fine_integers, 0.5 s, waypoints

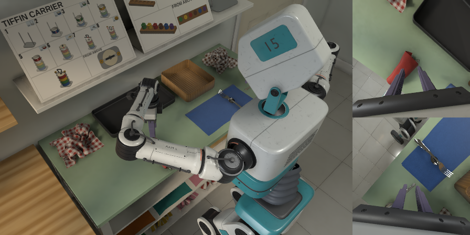R 426 -418 850, 0 1 -100, 83 56 0, 29. L 475 212 893, 0 0 -100, 73 -69 0, 44. Base. Camera -249 724 1942, 50 -45 -74, -66 -75 0
42645,-41781,84996,-14769,-27666,-60,2936,47505,21191,89338,28829,12460,24,4445,0,0,0

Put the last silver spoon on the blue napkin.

42951,-46670,84843,-19461,-24649,-73,2936,47506,21190,89334,28833,12461,23,4445,0,1,-1
